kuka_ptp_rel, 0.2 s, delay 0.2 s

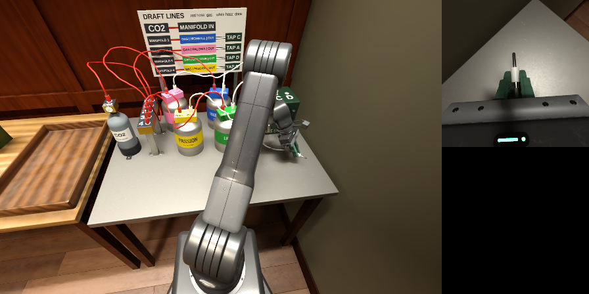R joints 24 56 81 -41 57 -52, 495 -376 60, -30 -46 -83, -82 57 -2, 15. Torso joints 403. Base. Head -2 45. Camera -86 -5 697, 71 -3 -71, -4 -100 0

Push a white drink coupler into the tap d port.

PTP_REL {A1 0.50, A2 -3.23, A3 -3.94, A4 8.64, A5 1.81, A6 -4.45}
GRIP(0.3)
